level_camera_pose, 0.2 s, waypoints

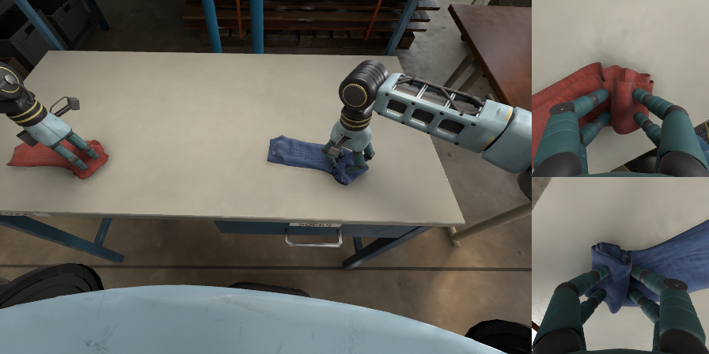R 202 505 336, 12 99 -9, -77 15 61, 25, tips 19 -22 131, 19 20 131, -19 20 131, -19 -28 131. L -480 505 351, 12 99 -7, 84 -14 -52, 30, tips 19 23 131, 19 -23 130, -19 -21 131, -19 27 131. Base. Head 7 60. Camera 1346, 0 87 50, 100 0 0
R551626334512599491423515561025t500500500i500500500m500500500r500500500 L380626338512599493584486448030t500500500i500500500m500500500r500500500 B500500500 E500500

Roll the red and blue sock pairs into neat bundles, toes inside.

R550627334511599491423514562022t500501499i500501500m500496500 L380627338512599493584486448018t500493498i500512498m500510497r500487498
